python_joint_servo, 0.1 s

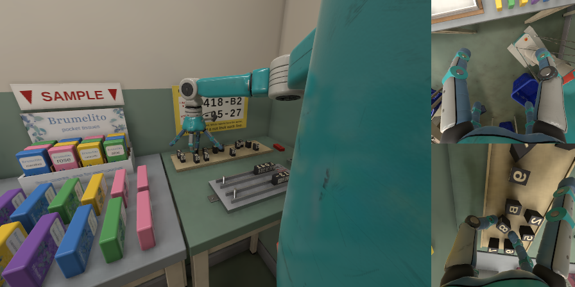R joints 36 66 -35 74 74 -85 -102, 472 -526 39, 0 0 -100, -35 94 0, 29, tips 0 -21 123, 96 0 108, 0 21 123, -95 0 110. L joints 89 55 -49 111 -71 110 -10, 378 179 345, 0 0 -100, 0 -100 0, 126, tips 0 73 123, 73 0 123, 0 -73 123, -73 0 123. Torso joints 503. Base. Head -60 22. Camera 123 -80 284, 47 -80 -37, -86 -51 0
right.servo_j([0.635, 1.144, -0.616, 1.288, 1.285, -1.491, -1.783])
right.gripper.move(0.029)
right.move_thumb(0.000, -0.021, 0.123)
right.move_index(0.096, 0.000, 0.108)
right.move_middle(0.000, 0.021, 0.123)
right.move_ring(-0.095, 0.000, 0.110)
left.servo_j([1.552, 0.955, -0.862, 1.939, -1.242, 1.923, -0.171])
left.gripper.move(0.126)
left.move_thumb(0.000, 0.073, 0.123)
left.move_index(0.073, 0.000, 0.123)
left.move_middle(0.000, -0.073, 0.123)
left.move_ring(-0.073, 0.000, 0.123)
torso.move(0.503)
base.move(0.000, 0.000, 0.000)
head.move(-1.041, 0.381)

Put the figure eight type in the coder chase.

right.servo_j([0.634, 1.140, -0.617, 1.284, 1.282, -1.487, -1.785])
right.move_index(0.096, 0.000, 0.109)
right.move_ring(-0.097, 0.000, 0.108)
